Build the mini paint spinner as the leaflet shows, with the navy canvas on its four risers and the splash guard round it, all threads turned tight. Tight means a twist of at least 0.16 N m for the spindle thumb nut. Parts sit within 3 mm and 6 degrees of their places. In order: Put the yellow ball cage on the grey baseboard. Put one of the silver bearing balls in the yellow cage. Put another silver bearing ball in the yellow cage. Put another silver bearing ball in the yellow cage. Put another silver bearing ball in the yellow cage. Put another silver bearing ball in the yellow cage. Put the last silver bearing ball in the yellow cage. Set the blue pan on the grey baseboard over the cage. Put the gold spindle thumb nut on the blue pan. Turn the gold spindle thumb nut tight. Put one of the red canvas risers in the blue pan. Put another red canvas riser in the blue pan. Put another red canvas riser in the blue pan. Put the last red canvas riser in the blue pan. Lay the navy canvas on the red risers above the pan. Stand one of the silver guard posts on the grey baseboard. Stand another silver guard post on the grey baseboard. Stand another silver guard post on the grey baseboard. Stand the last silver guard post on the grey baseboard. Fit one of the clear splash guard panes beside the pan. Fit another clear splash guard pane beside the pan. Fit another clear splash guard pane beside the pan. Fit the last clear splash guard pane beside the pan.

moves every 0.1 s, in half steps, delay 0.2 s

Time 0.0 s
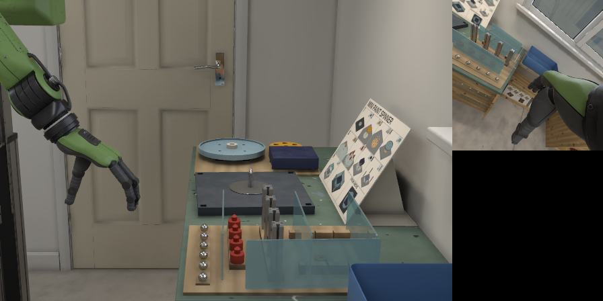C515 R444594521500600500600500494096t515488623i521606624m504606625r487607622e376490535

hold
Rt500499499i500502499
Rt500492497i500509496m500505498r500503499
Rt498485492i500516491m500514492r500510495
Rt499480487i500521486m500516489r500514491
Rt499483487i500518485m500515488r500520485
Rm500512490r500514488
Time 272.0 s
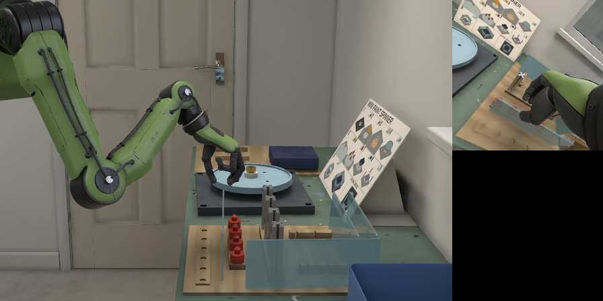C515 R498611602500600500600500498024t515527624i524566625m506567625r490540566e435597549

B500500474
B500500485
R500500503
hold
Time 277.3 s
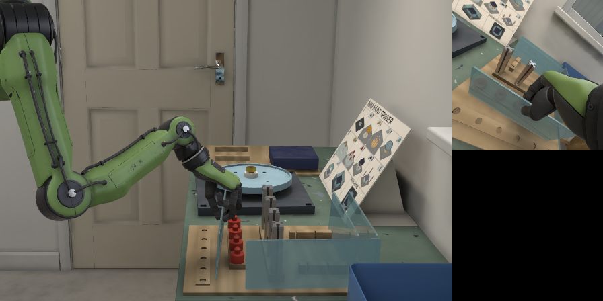C515 R499627587500600501600500497000t515537624i524552625m507552625r490540561e422599539

R499492501e500494500
R499480501e500482500
R500468500r500501498e500468500
R500456500e503460500
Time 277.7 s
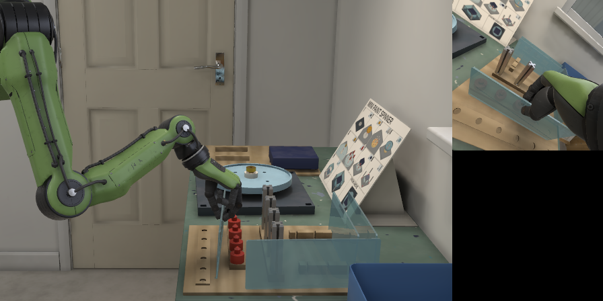C515 R499626587500600501600500497000t515537624i524552625m507552625r490541558e422599539

R500446500e504458502
R500446500e504456502
R500450500e503456500
R500454500e501456501
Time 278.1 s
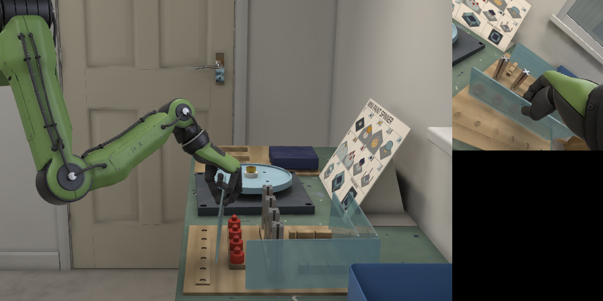C515 R499616587500600501600500497000t515537624i524552625m507552625r490542556e422591540

R500458500e500458500
R500460500e500458500
R499456501e500458500
R499454501e501458501
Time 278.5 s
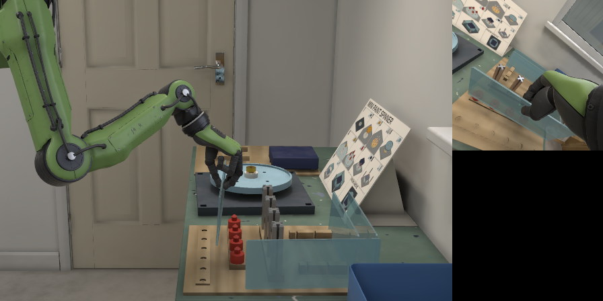C515 R499606587500600500600500497000t515537624i524552625m507552625r490542556e422581540

R500454500e501458501
R500456500e500458500
R500458500e500458500
R500462500e499458501
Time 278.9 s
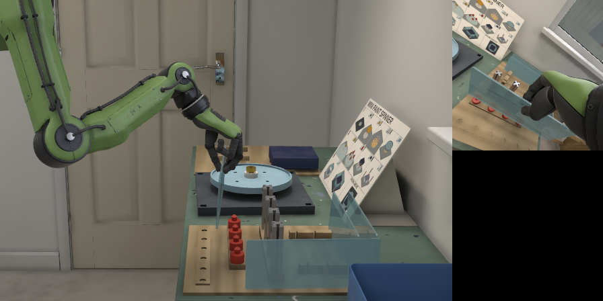C515 R499596587500600500600500497000t515537624i524552625m507552625r490542556e422572540

R500470500e496460498
R499482499e497476500
hold
hold
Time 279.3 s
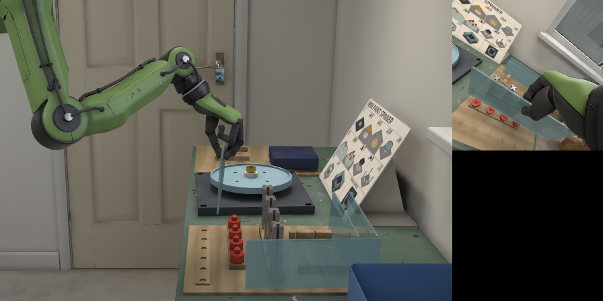C515 R499589587500600501600500497000t515537624i524552625m507552625r490542556e422563540

hold
hold
R499498501
B500500494
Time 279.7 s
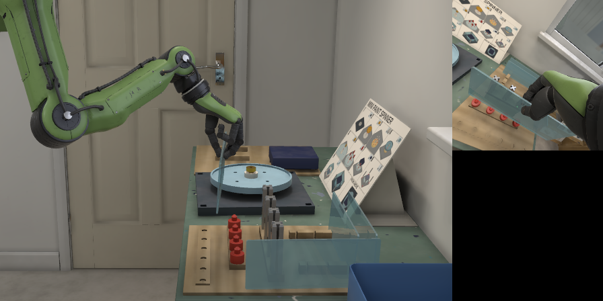C515 R499589587500600501600500497000t515537624i524552625m507552625r490542556e422562539

B500500480
B500500462
B500500452
R499498496 B500500454
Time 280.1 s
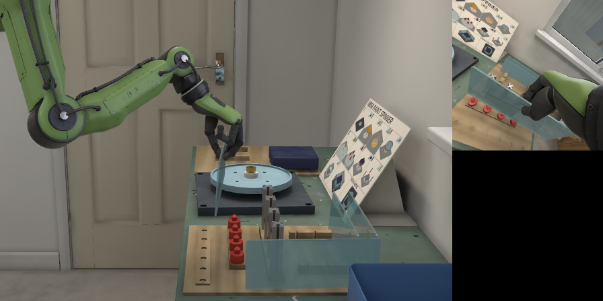C515 R499589582500600501600500494000t515537624i524552625m507552625r490542556e421562538

R499498499 B500500467
B500500485
R501500507
hold
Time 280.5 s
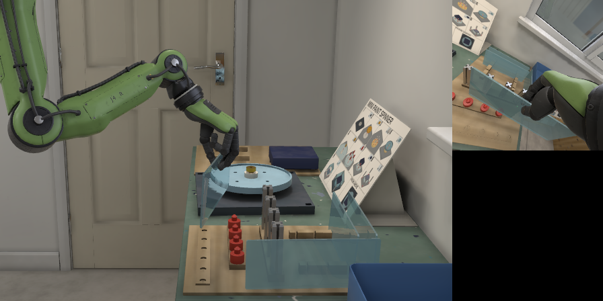C515 R497589565500600501598500482000t515537624i524552625m507552625r490542556e413562531

R501498501
hold
hold
hold
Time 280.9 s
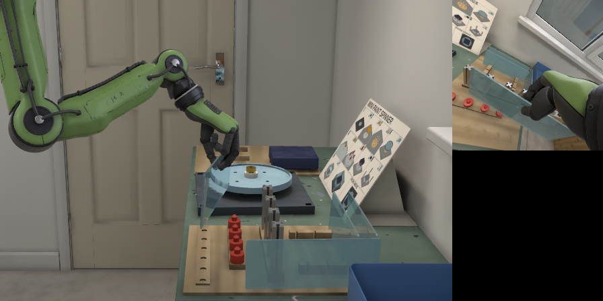C515 R497589566500600501598500482000t515537624i524552625m507552625r490542556e413562531

hold
R519498510500498500500
R540500518499494499500t499510497m499495498r500501500
R563500529500492497500
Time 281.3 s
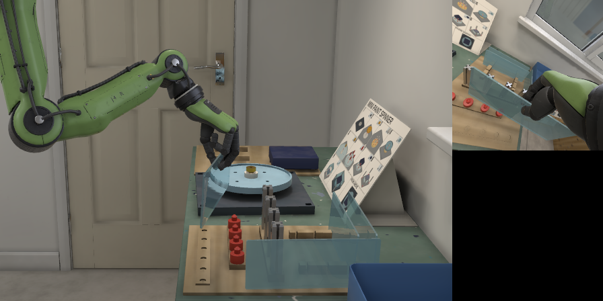C515 R498589566500600501598500482000t515537624i524552625m507552625r490542556e413562531

R581498537500490497500
R591496542500488497500
R594498542499488496500
R595498541499488496500
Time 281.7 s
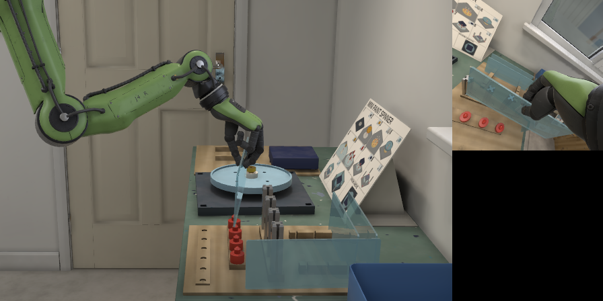C515 R510589572501600501599499488000t515538624i524552625m506553626r490543556e423562540

R595498541499488496500
R590498538499488496500
R580500536500490497500
R562498528500492497500
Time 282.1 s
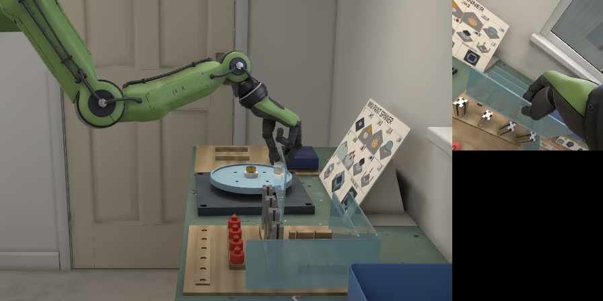C515 R533589582503600500600497498000t515538624i524552625m506553626r490543556e438557553

R540498518
R517498507500498497500
R504498502
hold
